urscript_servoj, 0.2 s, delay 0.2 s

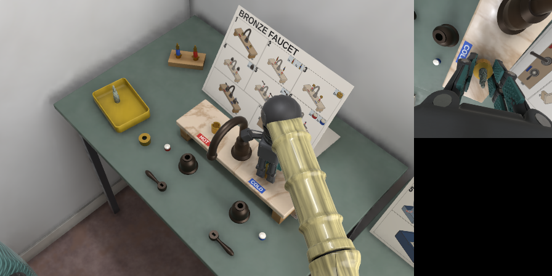R joints 139 80 46 111 -81 -92 -46, 606 -532 112, 0 0 -100, 96 -27 0, 33. Torso joints 497. Camera -13 -563 1129, 54 18 -82, 29 -96 -1
servoj([2.4332, 1.3898, 0.8059, 1.9403, -1.4099, -1.6053, -0.7980])
rq_move(181)
set_torso([0.497])

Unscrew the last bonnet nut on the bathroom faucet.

servoj([2.3815, 1.3981, 0.8629, 1.9420, -1.4199, -1.6155, -1.6109])
rq_move(202)
set_torso([0.499])
